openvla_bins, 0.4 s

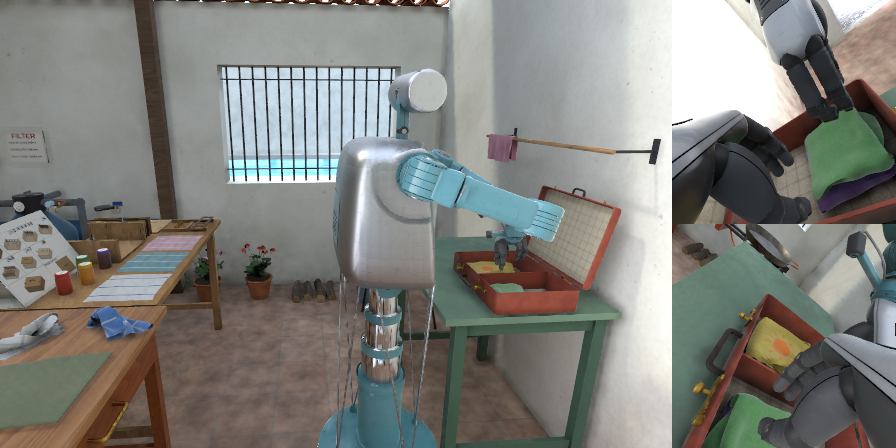R 588 143 1418, 1 95 30, 19 -30 94, 31, tips 15 24 124, 21 70 125, 4 71 125. L 669 118 1501, 1 97 25, -35 -23 91, 36, tips 15 -21 124, 21 -73 125, 4 -71 125. Base. Camera 682, 0 -96 -27

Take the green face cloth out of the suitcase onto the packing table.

135 157 162 122 90 118 81 128 126 128 128 129 128 128 127 129 132 170 120 133 165 140 51 128 122 127 128 132 128 128 131 127 128 128 128
